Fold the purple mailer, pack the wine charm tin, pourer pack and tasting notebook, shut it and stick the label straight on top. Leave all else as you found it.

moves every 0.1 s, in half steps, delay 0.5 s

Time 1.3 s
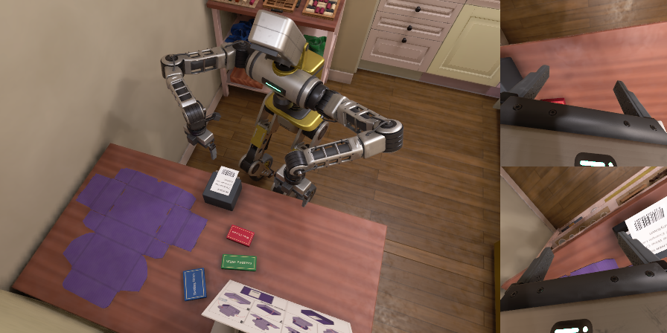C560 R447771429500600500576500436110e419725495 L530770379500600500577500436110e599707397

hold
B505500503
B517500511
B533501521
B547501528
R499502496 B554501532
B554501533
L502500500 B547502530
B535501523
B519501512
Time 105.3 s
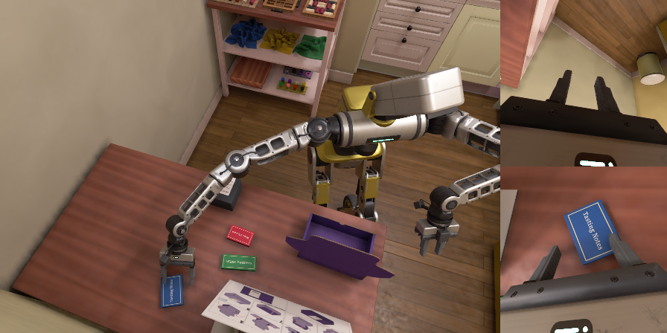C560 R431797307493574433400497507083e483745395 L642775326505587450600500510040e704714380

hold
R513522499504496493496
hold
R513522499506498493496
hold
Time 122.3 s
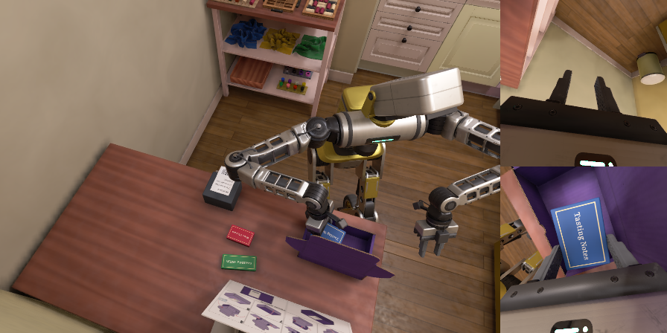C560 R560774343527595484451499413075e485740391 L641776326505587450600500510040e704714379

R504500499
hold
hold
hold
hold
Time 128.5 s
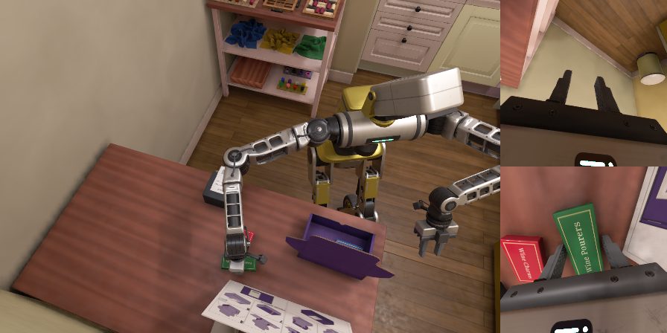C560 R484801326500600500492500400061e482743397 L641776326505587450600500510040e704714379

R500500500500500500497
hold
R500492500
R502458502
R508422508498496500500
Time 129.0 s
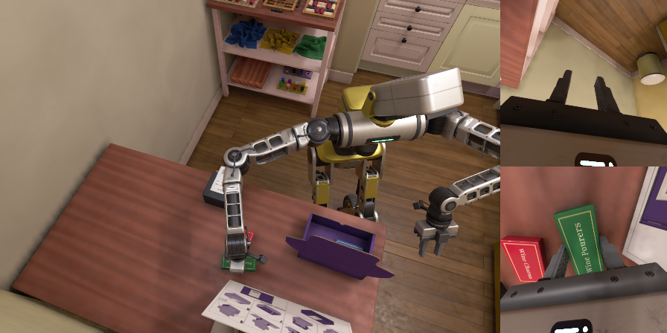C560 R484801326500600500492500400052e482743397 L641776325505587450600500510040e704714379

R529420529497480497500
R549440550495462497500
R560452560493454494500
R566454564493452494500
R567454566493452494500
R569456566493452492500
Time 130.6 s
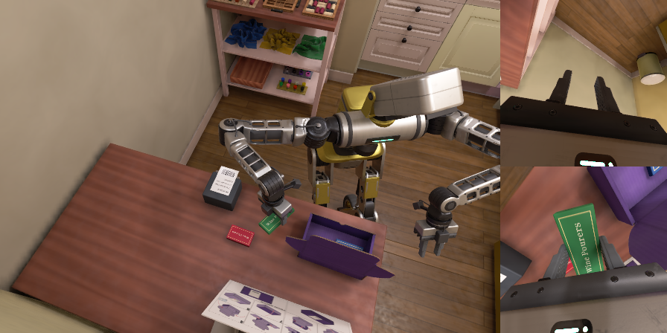C560 R520768357513599492570485430051e478734421 L641776326505587450600500510040e704714379

R570518462502478509500e555504416
R551514474501484506500e538488447
R526506485
R509500496
hold
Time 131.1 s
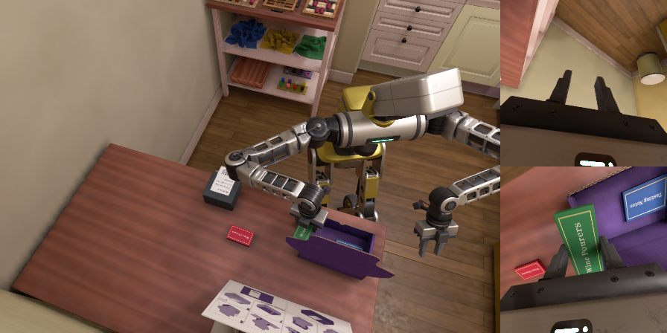C560 R545771348505600499588495453051e486740388 L641776325505587450600500510040e704714379

hold
R498534500
R498566500
R498580502
R498576502
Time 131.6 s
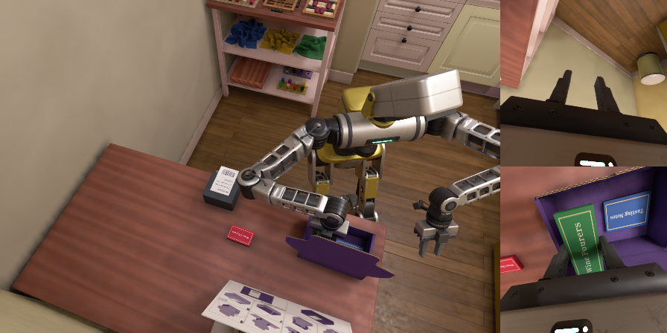C560 R556774342500600500593500464051e495740375 L641776325505587450600500510040e704715380

R498570502
R500560500
R500544500
R500528500
R500514500
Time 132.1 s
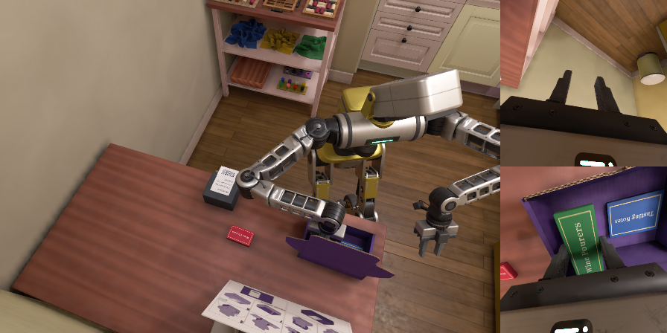C560 R556786342500600500593500464051e494744377 L641776325505587450600500510040e704715380

hold
hold
R500498500500500500511
hold
hold
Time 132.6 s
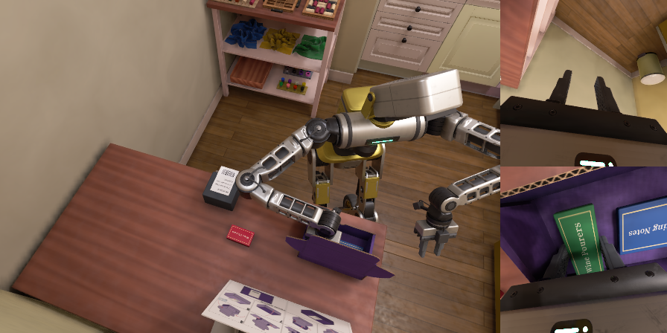C560 R555800342500600500593500464051e493749378 L641776325505587450600500510040e704715380

R500500500
R500494500
R500454500
R500412500500500500512
R498392502
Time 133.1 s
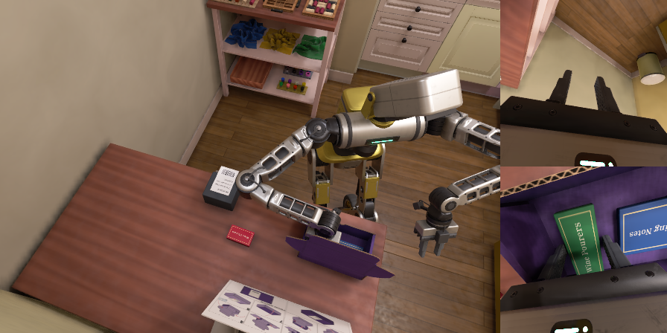C560 R556800342500600500593500464062e493749378 L641776325505587450600500510040e704715380

R487398505500504500500
R455436521496526501500
R422478536489548502500
R404500545487558501500
R398504543488558499500
R400508535490558500500
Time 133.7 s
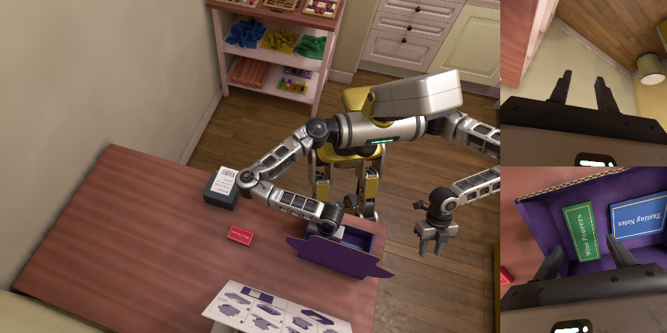C560 R555785342500600500593500464074e494744377 L641776325505587450600500510040e704715380

R402508526494558501500
R405508512498560498500
R409510503503562495500
R411512497506562493500
R410512492507562495500e496502526
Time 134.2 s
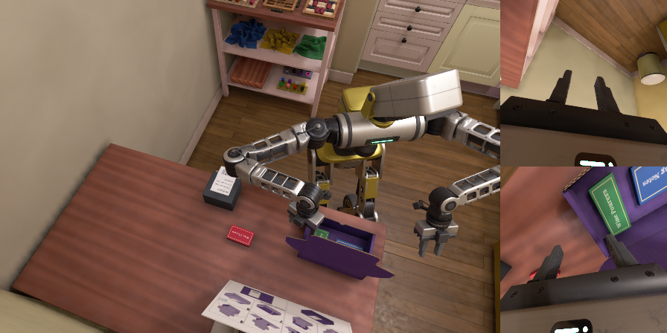C560 R536777351498600491572495431074e482739399 L641776325505587450600500510040e704715380

R410512491507562495500
R412512491505562495500
R418514492505560495500
R430518493505554495500
R456530494503532497500
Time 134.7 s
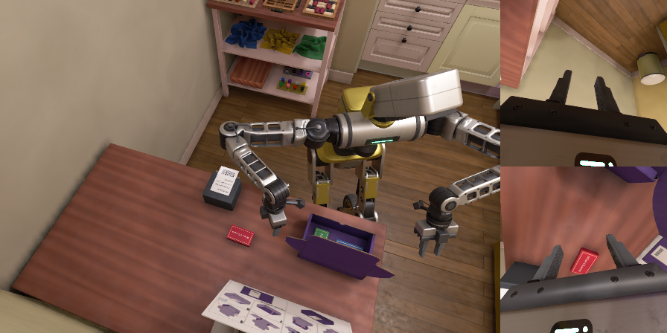C560 R510779354496600493523494403074e478735420 L641776326505587450600500510040e704715380

R478540497
R492528500
R498510500500500502500
hold
R502500500
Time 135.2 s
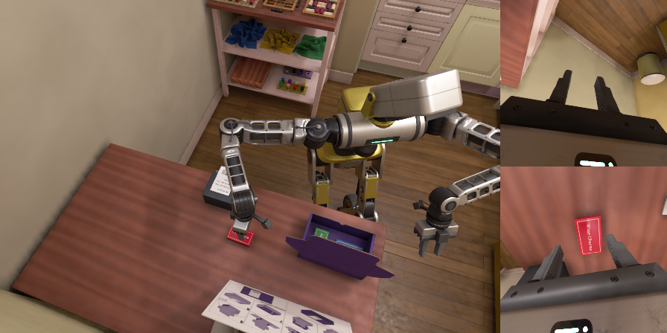C560 R488783352500600500467500406074e478735423 L641776326505587450600500510040e704715380

R502506500
R501530496
R502554492500498500500
R501558496
R502546498500500500497
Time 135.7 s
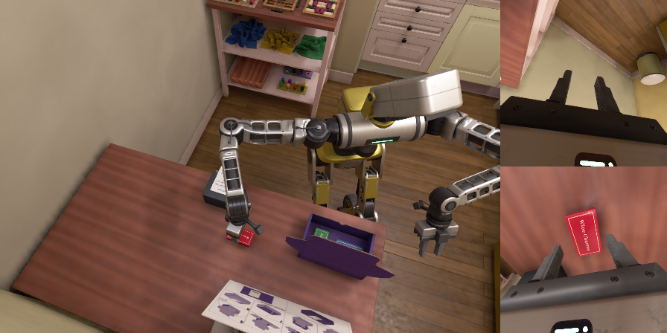C560 R485789351500600500462500407074e478735423 L641776325505587450600500510040e704715380

R500526500
hold
R500500500500500500497
hold
R500500500500500500497
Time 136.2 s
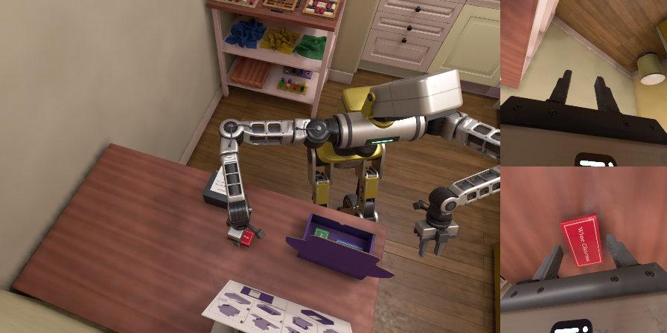C560 R485798351500600500463500407074e478735422 L641776325505587450600500510040e704715380

hold
R500500500500500500497
hold
R500500500500500500497
hold
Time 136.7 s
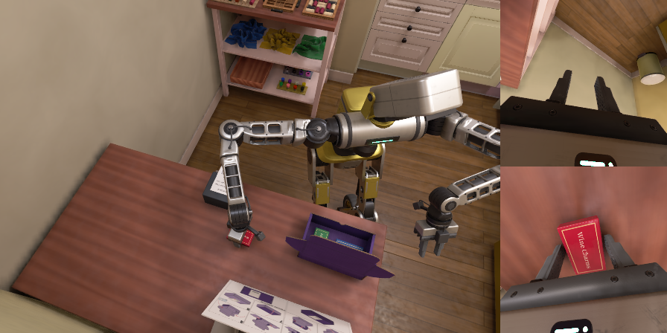C560 R485801351500600500463500407068e478736421 L641776325505587450600500510040e704715380

R500500500500500500497
hold
R500500500500500500497
hold
hold
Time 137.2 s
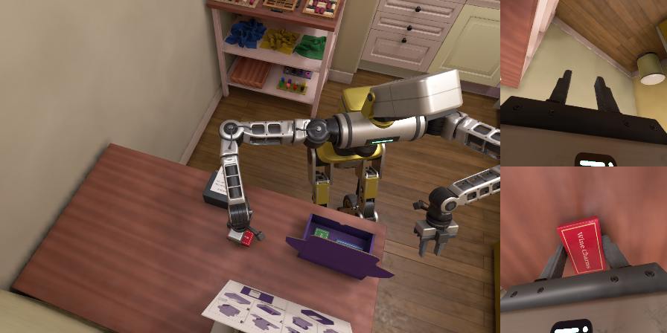C560 R485801351500600500463500407059e478736421 L641776325505587450600500510040e704715380

R502492500
R506456501
R518420502498496500500
R550424507495476497500
R579448511493458492500e498506510
R597464513493450492500
R603466514492448492500
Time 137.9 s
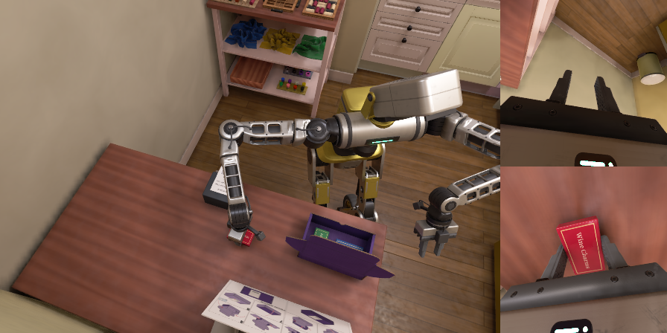C560 R485800351500600501463500407056e478735421 L641776325505587450600500510040e704715380

R605466515492448492500
R606466513492450492500
R607470505493450492500
R607476497495450495500
R606484482498450502500
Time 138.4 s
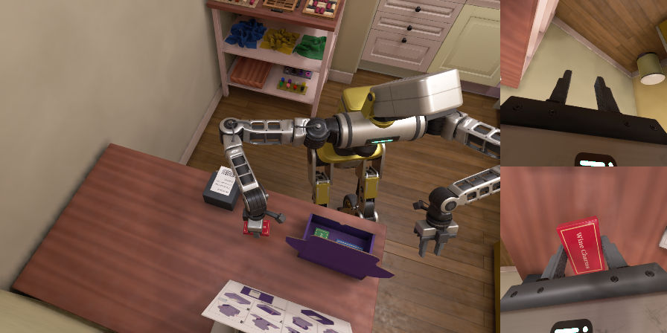C560 R503784353505600495493496400056e478736424 L641776325505587450600500510040e704715380

R605490468501450506500
R603496459500452508500
R602500457500454508500e561506370
R602500457500454508500
R604498457500452508500
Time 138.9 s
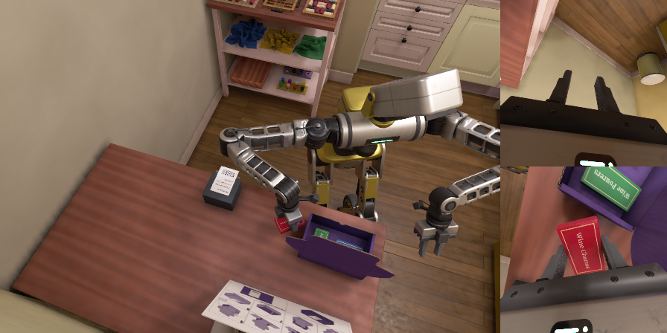C560 R532776354512599493539489408056e478737414 L641776326505587450600500510040e704715380

R604500457500452508500
R599500458500454508500e594480418 Le500500500
R581500467501464506500e578476441
R558498476499474504500e560484462
R529500488500486502500
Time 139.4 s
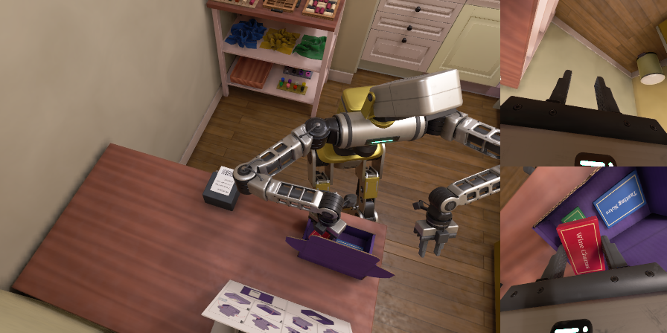C560 R560775343506600498575494435056e492740379 L641776325505587450600500510040e704715380

hold
hold
R500500500
R500506498
R500538498
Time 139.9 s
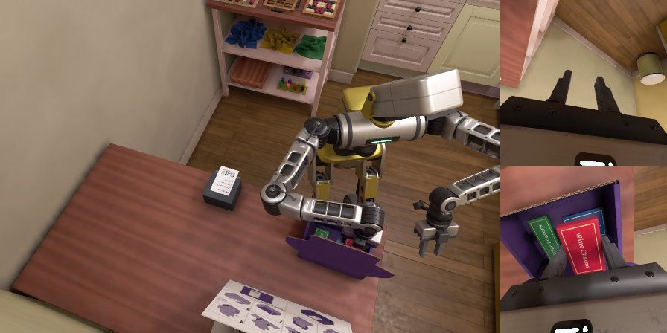C560 R581775335500600500593500463056e514737359 L641776325505587450600500510040e704715380

R500574500500498500500
R500588502
R500580500
R500560500
R500538500
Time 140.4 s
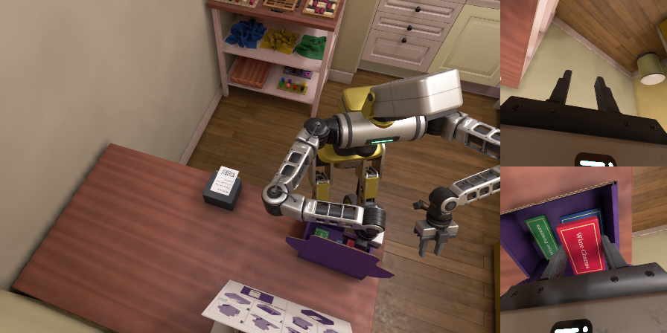C560 R581776334500600500593500464056e515737358 L641776325505587450600500510040e704715380

R500518500
R500504500
hold
hold
R500500500500500500511
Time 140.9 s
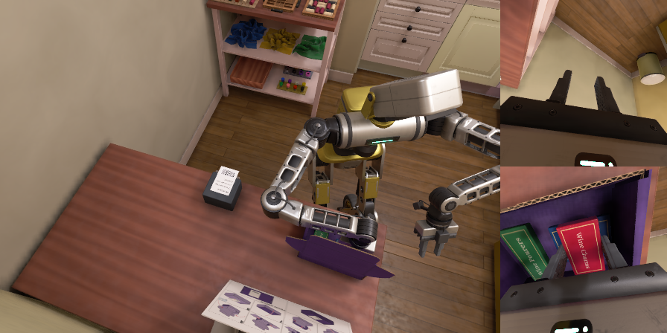C560 R581796334500600500594500465056e514746359 L641776325505587450600500510040e704715380

hold
hold
hold
R500480500
R500444500
R500416500
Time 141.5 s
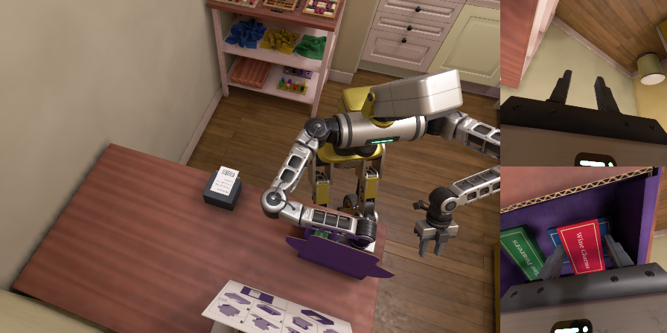C560 R581797334500600500594500465067e514747360 L641776325505587450600500510040e704715380

R500410502
R494418509494510499497
R486432519485524495500
R479444528477536493497
R479450532474542490500e463470529
R481458529475538491497
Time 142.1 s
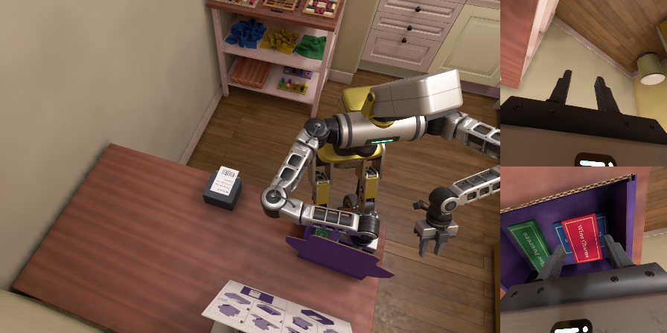C560 R581787334500600500594500465067e514742359 L641776325505587450600500510040e704715380

R483468523481530494500
R489480514488518497497
R497492505496508499500
R500500500500502500497 L500500500
hold
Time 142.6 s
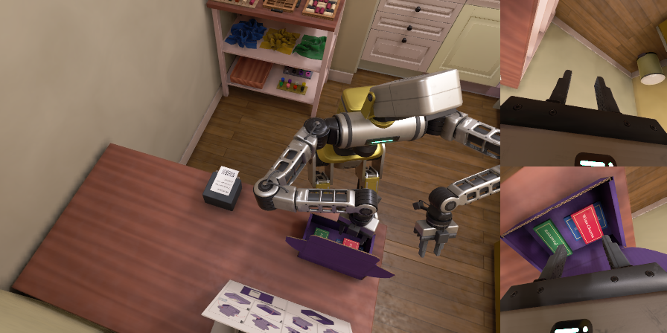C560 R578769340503599484582488445061e508734363 L641776325505587450600500510040e704715380

R500500500500500500497
hold
R500500500500500500497
hold
R500500500502500500497
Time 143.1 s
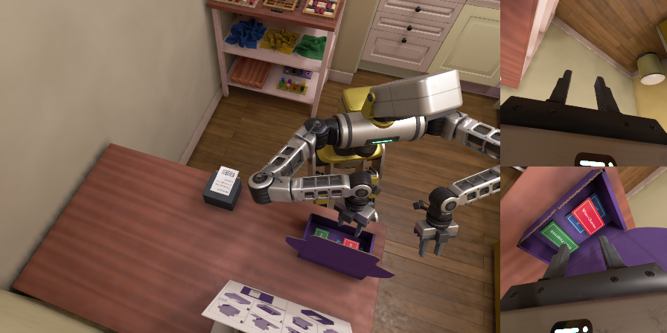C560 R575764343503596474573480434052e505731366 L641776325505587450600500510040e704715380

B499500495
R500500500500500500497 B495500483
B490500467
R497500503498500500497 L498498502 B486501453
B483501442
